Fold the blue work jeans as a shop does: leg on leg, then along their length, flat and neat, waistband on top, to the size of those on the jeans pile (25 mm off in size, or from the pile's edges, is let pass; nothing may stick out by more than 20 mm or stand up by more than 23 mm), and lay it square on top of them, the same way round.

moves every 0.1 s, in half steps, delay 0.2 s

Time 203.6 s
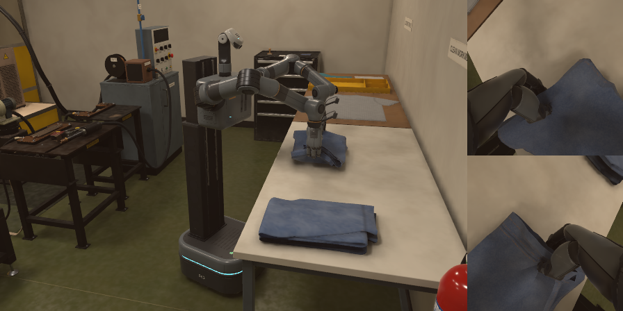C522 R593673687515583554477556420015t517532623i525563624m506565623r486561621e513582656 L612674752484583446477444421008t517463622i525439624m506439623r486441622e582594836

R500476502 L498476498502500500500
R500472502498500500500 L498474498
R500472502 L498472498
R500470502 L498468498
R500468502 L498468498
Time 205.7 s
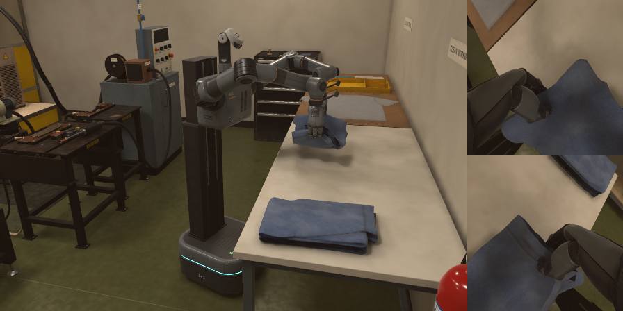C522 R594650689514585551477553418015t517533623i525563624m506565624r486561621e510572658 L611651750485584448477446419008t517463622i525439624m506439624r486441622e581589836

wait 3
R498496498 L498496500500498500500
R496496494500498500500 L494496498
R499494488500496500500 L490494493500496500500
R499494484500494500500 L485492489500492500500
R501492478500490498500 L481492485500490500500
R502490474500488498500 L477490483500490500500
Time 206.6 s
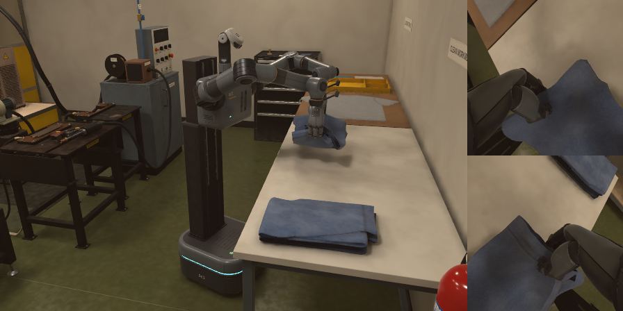C522 R594649687513585551479553418015t517533623i525563624m506565624r486561621e509572657 L610650748487584448480446418008t517463622i525439624m506439624r486441622e581589835

R504488470500486500500 L471488478500486500500
R504488466500484500500 L467488474500484500500
R504486462500482500500 L464488470500482500500e513492475
R506486460500482500500 L462486466500482500500
R506486458500480500500e496502496 L460484464500480500500
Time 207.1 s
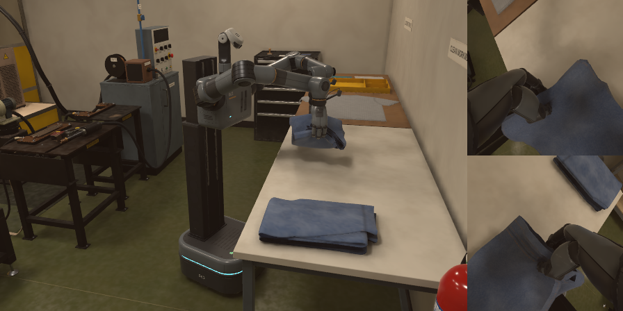C522 R595647679506585553491553416015t517533623i525563624m506565624r486561621e507574655 L602648741494584447491446416008t517463622i525439624m506439624r486441622e584588830

R507484456500478500500t501513496 L456484459500478500500
R507482454500478500500 L452484457500478500500
R507482454500476500500 L451484455500478500500
R509482454498476498500r500498500 L451484451500476500500
R509484456498476498500 L451482449500474500500
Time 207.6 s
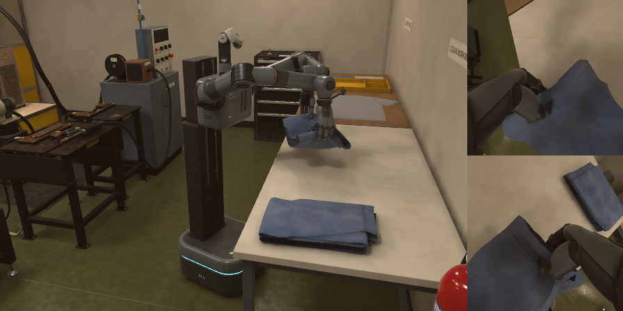C522 R597643667494584553508553416014t518533623i525563624m506565624r486561621e507576653 L591644730506585447508447416007t517463622i525439624m506439624r486441622e590587819

R506482458500474500500 L449482447500474500500
R506482458500474500500m500497499 L449482445498476502500e510484432
R506484460500476500500 L451484445498476502500
R506484462500476498500 L453486445498476500500
R506490466500478498500 L455492447500478500500
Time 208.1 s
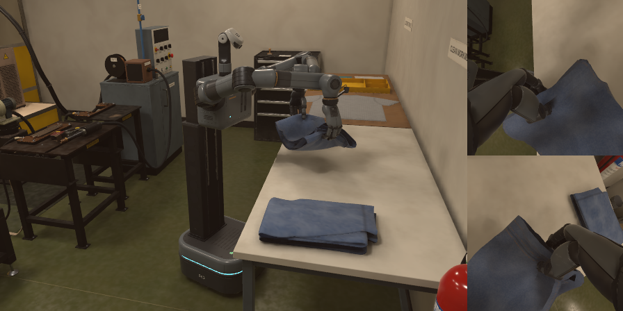C522 R599639655482585550528553420014t518533623i525563624m506565624r486561622e509580653 L578640715518585450528447420007t516463622i525439624m506439624r486441622e594585800

R506496468500478500500 L457496447500478500500
R506498472498478500500 L461498450498478500500
R503496474498480500500 L463498452498480500500
R501496476500482500500 L464498458498482502500
R501496480500484498500 L468496460498484502500
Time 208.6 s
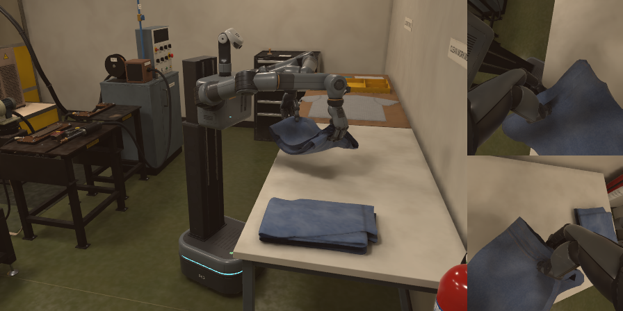C522 R600639646472585545544553427014t518533623i525563624m506565624r486561622e511583653 L568639700528585455544447428007t516463622i525439624m506439624r486441622e594583781

R501496482500486498500 L474496464500486500500
R501496484500488500500 L478498471500488500500
R501498488500490500500 L481498477498492500500
R502498492500492500500 L487498481498494500500
L491496487500494500500
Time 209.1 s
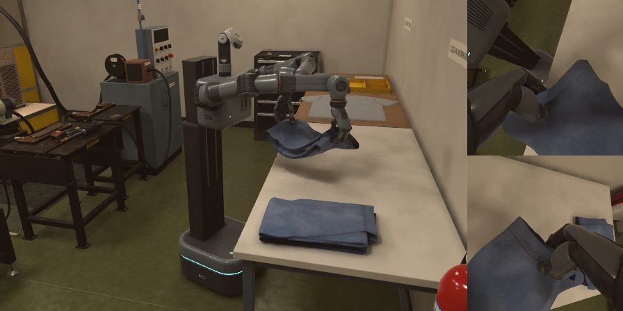C522 R600639641467585542553553434014t518533623i525563624m506565624r486561622e513586654 L561639691533585459553447434007t516463622i525439624m506439624r486441622e591583769

R500496498498498500500 L494496494
R498496498
L496498502
hold
L498498502
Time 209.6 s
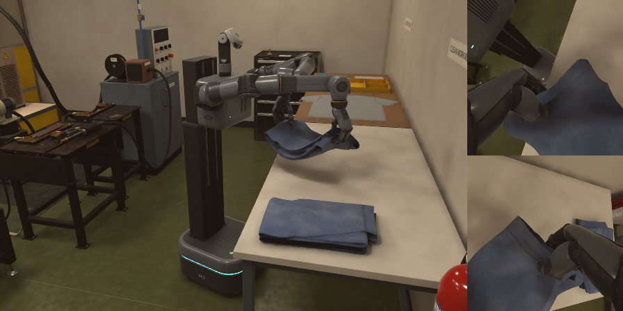C522 R601639641466585540554553435014t518533623i525563624m506565624r486561622e514586654 L560639689535585460554447435007t516463622i525439624m506439624r486441622e590582767

hold
hold
hold
hold
hold
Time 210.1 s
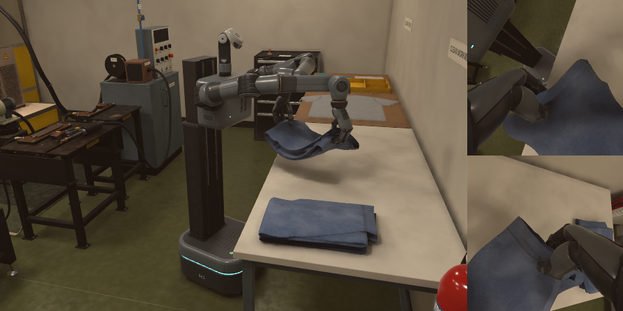C522 R601639641466585540554553435014t518533623i525563624m506565624r486561622e514586654 L560639689535585460554447435007t516463622i525439624m506439624r486441622e590582767

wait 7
B500500496
B500500488
B500500478
R496496498 B500500468
B500500461
